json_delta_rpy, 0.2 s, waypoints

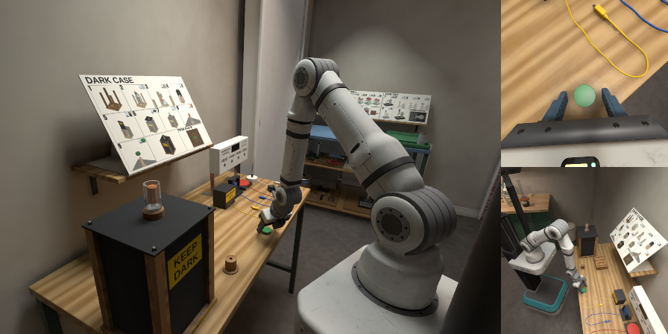R 546 -91 23, 50 -9 -86, -18 -98 0, 61. Base. Camera -82 526 586, 73 -60 -34, -62 -78 4

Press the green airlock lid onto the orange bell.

{"arm": {"position": {"x": 4.9, "y": -1.5, "z": -7.3}, "rotation": {"roll": 0.0, "pitch": -0.1, "yaw": 0.0}}, "base": {"forward": 0.1, "left": 0.0, "turn_left": 0.0}}
